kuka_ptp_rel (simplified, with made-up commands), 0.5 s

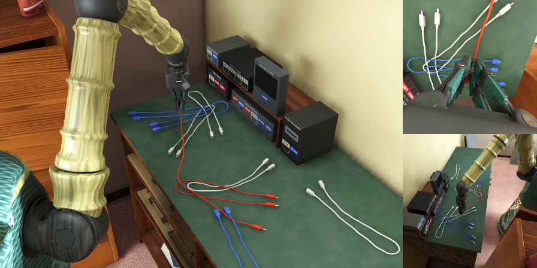R joints 151 5 -12 104 8 -41 -33, 740 -357 944, 12 4 -99, -25 97 1, 10. Torso joints 495. Base. Camera -583 -614 1862, 78 11 -62, 11 -99 -3

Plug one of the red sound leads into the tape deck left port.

PTP_REL {A1 -11.90, A2 -8.92, A3 -8.25, A4 -13.19, A5 13.47, A6 -4.74, A7 28.83}
GRIP(0.3)
